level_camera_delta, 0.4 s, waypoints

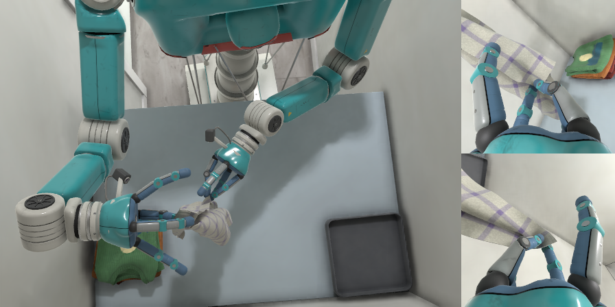R -74 606 -27, 99 14 1, 13 -96 -23, 0, tips 0 4 121, 75 0 122, 0 9 127, -84 0 118. L -50 844 20, -59 5 -80, -80 11 59, 0, tips 0 -1 122, 75 0 122, 0 -7 128, -75 0 122. Base. Camera 1932, 0 99 13, 100 0 0

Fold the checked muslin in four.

R500500500t500529470i500500500m500452443r499500499 L501500501500500500500t500469469i500500500m500553440r500500500
